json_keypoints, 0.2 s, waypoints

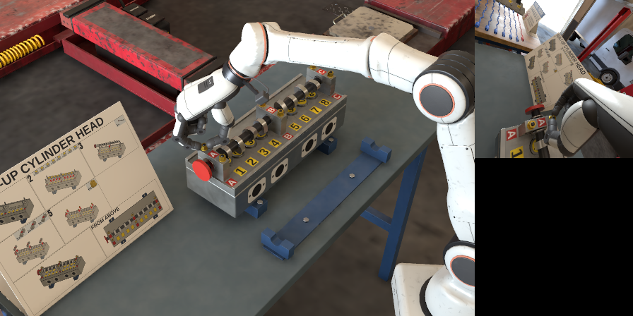R 633 -278 186, 0 0 -100, 98 20 0, 1, tips 26 48 154, 26 79 158, 9 63 99, -14 59 88, -31 58 79. Base. Camera 478 805 1178, 5 -73 -68, -100 -7 0
{"arm": {"points": [632.5, -278.2, 305.6, 622.1, -280.1, 185.6, 643.0, -275.9, 185.6], "thumb": [25.7, 48.4, 154.4], "index": [25.9, 78.9, 157.6], "middle": [9.5, 63.1, 98.6], "ring": [-13.8, 59.4, 88.3], "little": [-30.8, 58.0, 79.3]}, "base": [0.0, 0.0, 0.000]}

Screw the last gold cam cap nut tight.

{"arm": {"points": [632.6, -277.6, 305.2, 618.6, -280.4, 185.2, 646.5, -274.8, 185.2], "thumb": [25.7, 43.7, 154.5], "index": [24.9, 83.9, 156.6], "middle": [9.4, 63.1, 98.6], "ring": [-13.8, 59.4, 88.5], "little": [-30.5, 58.0, 79.3]}, "base": [0.1, 0.0, 0.000]}
